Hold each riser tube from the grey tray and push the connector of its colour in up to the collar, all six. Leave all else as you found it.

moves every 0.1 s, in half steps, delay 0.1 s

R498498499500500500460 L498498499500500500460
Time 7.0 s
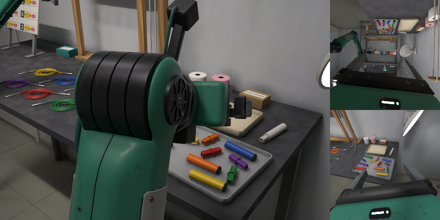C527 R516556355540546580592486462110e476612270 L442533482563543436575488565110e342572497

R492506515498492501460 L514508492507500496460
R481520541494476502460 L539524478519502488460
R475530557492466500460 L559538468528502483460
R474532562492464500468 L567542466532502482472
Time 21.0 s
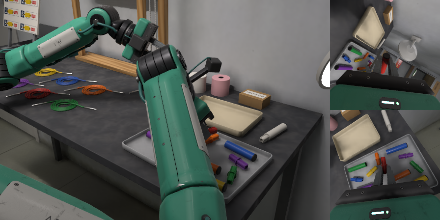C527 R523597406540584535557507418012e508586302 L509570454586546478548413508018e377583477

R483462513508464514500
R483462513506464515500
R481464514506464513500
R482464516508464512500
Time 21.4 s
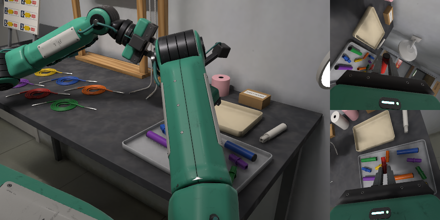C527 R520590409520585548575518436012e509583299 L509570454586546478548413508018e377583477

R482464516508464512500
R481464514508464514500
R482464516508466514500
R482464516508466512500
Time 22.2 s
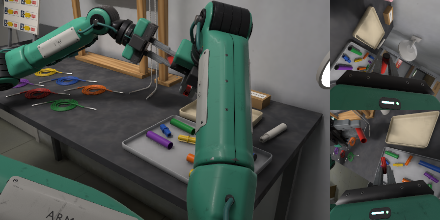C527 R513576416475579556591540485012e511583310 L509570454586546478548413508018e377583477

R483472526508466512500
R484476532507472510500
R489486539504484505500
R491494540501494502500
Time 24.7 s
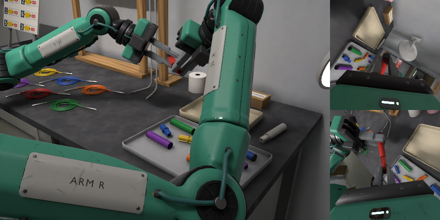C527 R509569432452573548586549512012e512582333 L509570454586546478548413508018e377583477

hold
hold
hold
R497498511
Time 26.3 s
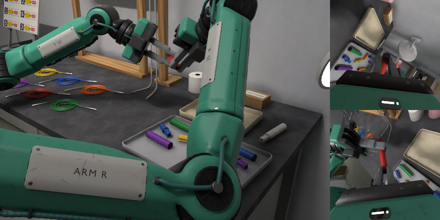C527 R508570438452573548586549511012e512581339 L509570454586546478548413508018e377583477

hold
R499496496
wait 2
R498496501
R497498505 L495498506500500500516
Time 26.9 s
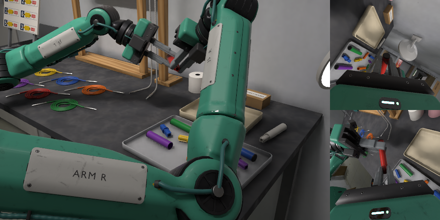C527 R508570437452573548586549511012e512581337 L509570453586546478548413508018e377583477

R497498505
Re497504511
hold
R498498494 L494494500
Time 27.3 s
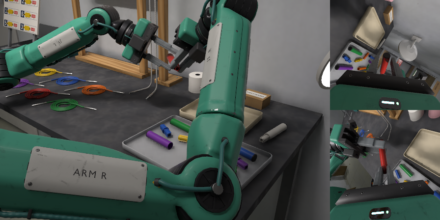C527 R508570438452573548586549512012e511581339 L509571454586546478549413508034e377583477

R499500467 L480488504
R499506440501498496500 L465482510502502499500
R497518426505490488500 L461480509
R490530430509480483500 L469484507502502499500
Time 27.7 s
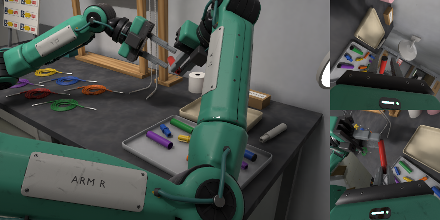C527 R509571432453574548587548512012e512583332 L505569455586546477549413507034e375583479

R482542439511476480500 L482492503
R478550446510476478500
R476552449510476476500
R475550451510476478500
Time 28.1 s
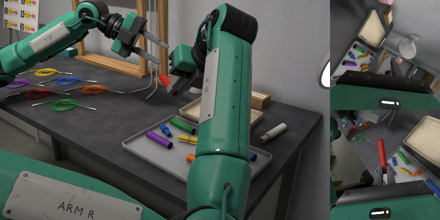C527 R506579418456577547590533529012e510587316 L502567456586546477548413506034e372583481

R473550452510476478500
R473552452510476478500
R477556457508476479500
R481558464508478479500
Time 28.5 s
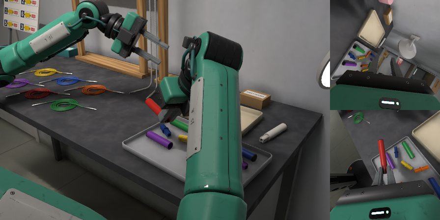C527 R500591407461580545587515547012e507589301 L502567456586546477548413506034e372583481

R487562477509482481500
R495558489506486486500e482520476
R499548496502492493500
R498534501
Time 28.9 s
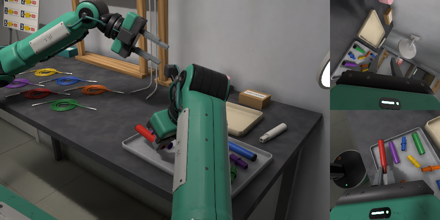C527 R498604402465582545580501560012e503591291 L502567456586546477548413506034e372583481

R498520501
R498510501500500500510 L496496499
R498504499500500500509
hold
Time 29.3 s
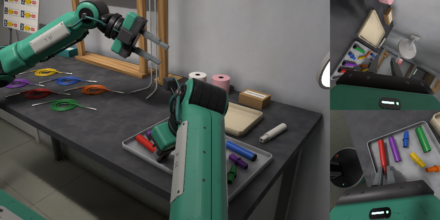C527 R498610402465582545579500561012e502593290 L502567456586546477549413506034e372583481

hold
hold
R498498501
hold
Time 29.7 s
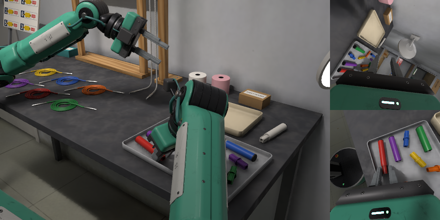C527 R498610402465582545579500561021e502593290 L501567456586546477549413506034e372583481

hold
hold
R498480499
R499460502502500499500
R508440519507498504500
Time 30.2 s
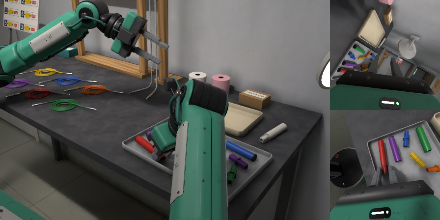C527 R498609402465582545579500561021e502593291 L501567456586546477549413506034e372583481

R518430539511496509507
R534452565514494513500
R546480586517492514500
R553496595519492513500
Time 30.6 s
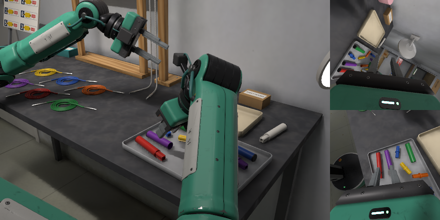C527 R503597410460577550578500563028e505593301 L501567456586546477548413506034e372583481

R550504592519494513500
R538518572516496512500
R525532549513498509500
R511524524507500504500
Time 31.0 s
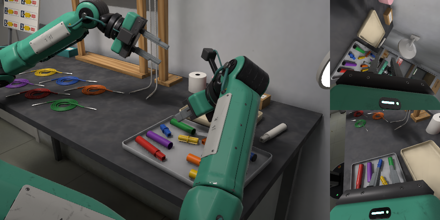C527 R513599429449565556574501567028e505598320 L502567456586546477549413506034e372583481

hold
hold
hold
hold
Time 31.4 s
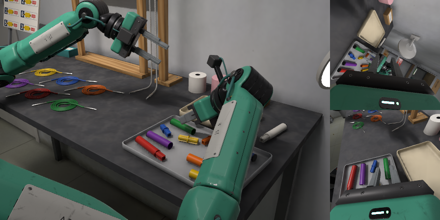C527 R515602432448563558574500567028e504600322 L501567456586546477548413506034e372583481

R500512500500498500500
R502526501
R501532502e490516507
R498530501e491516505
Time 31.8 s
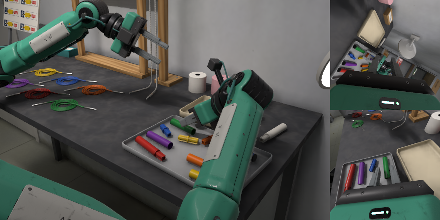C527 R515605432447563557573500568028e504601322 L501567456586546477548413506034e372583481

R498520499e494512502
R498512499
hold
hold
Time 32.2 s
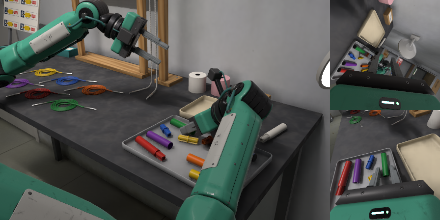C527 R515610432447563557573500568028e502603322 L501567456586546477549413506034e372583481

R498498499500500500472
hold
hold
hold
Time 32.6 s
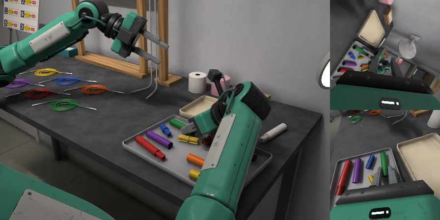C527 R515610432447562557573500568018e502604322 L501567456586546477548413506034e372583481

hold
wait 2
R498494501
R498482501
R496466501500502500500
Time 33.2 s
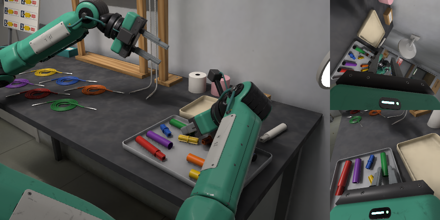C527 R515610432447562557573500568018e502603322 L501567456586546477549413506034e372583481

R493448506496510507500
R489436514494518514500
R486432517491524519500
R484434515490528522500
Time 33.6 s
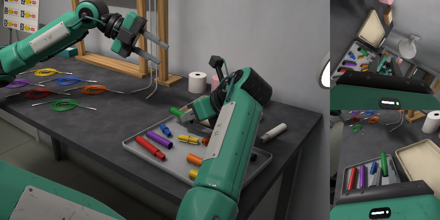C527 R515600433448561559578506562018e504601324 L501567456586546477548413506034e372583481

R483434513490528522500
R484436515490528524500
R482436516490528524500
R482434518490528522500e504488520
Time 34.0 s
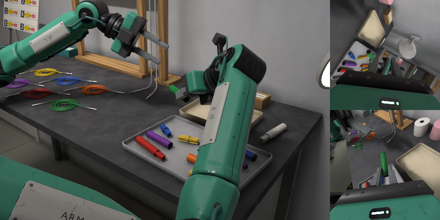C527 R512587437451558565587524543018e506597325 L501567456586546477548413506034e372583481

R482436522490528522500
R481440527490528524500
R484456536492526521500
R485468542492522517500
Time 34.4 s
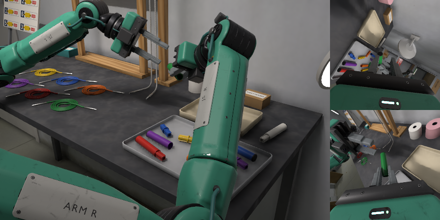C527 R508574442456555571588541522018e507594329 L501567456586546477548413506034e372583481

R490484528495512510500
R495492510
hold
hold
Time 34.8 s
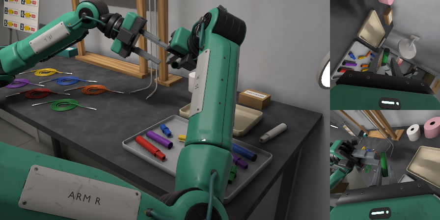C527 R507570448459555573586549511018e508592334 L501567456586546477549413506034e372583481

R498498499
hold
hold
R498498499500502500500
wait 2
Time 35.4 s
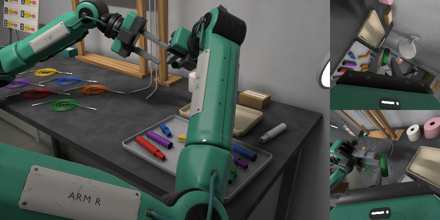C527 R507570447459555573586549511018e508592334 L501567456586546477548413506034e372583481

L515504494498500501500
L530512489
L534514488
L524512491
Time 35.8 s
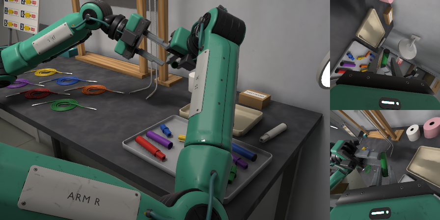C527 R507570447460555573586549511018e508592334 L505568455586546477549413507034e374583479

L513506494
L505502496
hold
hold
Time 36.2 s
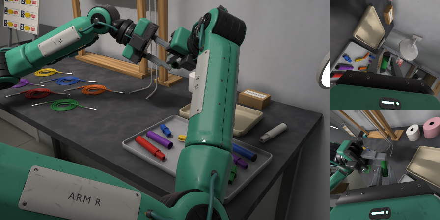C527 R507570447460555573586549511018e508592334 L509570453586546477549413507034e377583477

L498498501499500498466
hold
hold
hold
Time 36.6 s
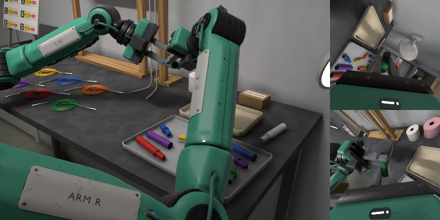C527 R507570447460555573586549511018e508592334 L509571453586546477548413507018e377583477

hold
hold
R496498501500500500512
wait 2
R498496499
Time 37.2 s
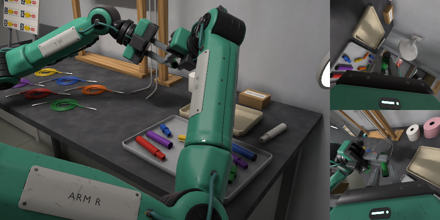C527 R507570448460555573586549511030e508592334 L509571454586546477548413507018e377583477

R505492482499500498500
R518482455498502494500
R530488431495508491500
R534508417490512486500
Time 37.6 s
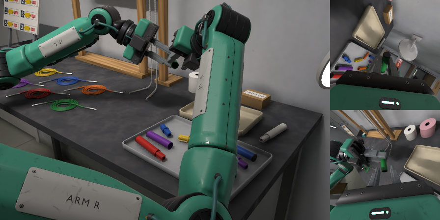C527 R510568441462556574588547509030e509591330 L509571454586546477548413507018e377583477

R535530413487516483500
R533540413487518483500e496496407
R531546414487516483490
R531546416486516481500
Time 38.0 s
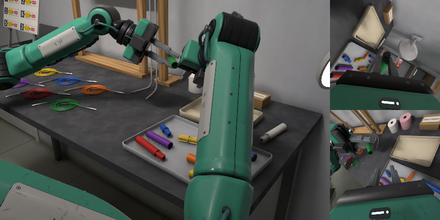C527 R517575423478566572593536494028e509589311 L509571453586546477548413507018e377583477

R533544415486516481500
R531546414486516481500
R531546414486518481500
R533546415487518483500
